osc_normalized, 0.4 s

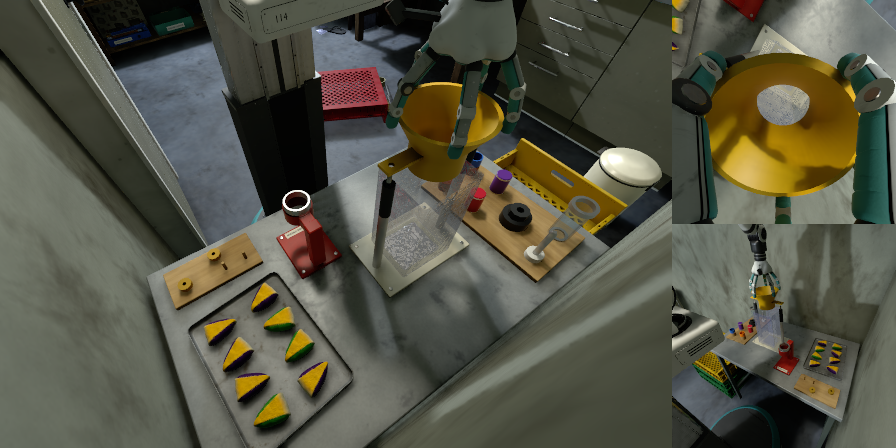R 559 23 382, 0 0 -100, 36 93 0, 151, tips 0 -88 147, 80 -28 147, 49 65 148, -48 65 148, -80 -28 147. Camera 817 -334 673, -50 30 -81, 54 84 -3

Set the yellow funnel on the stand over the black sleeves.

[0.000, -0.002, -0.072, 0.000, 0.000, 0.000, -0.72, 0.000, 0.000, 0.000, -0.006, -0.001, 0.000, 0.006, -0.001, 0.000, -0.007, 0.002, 0.000, 0.000, 0.000, 0.000]
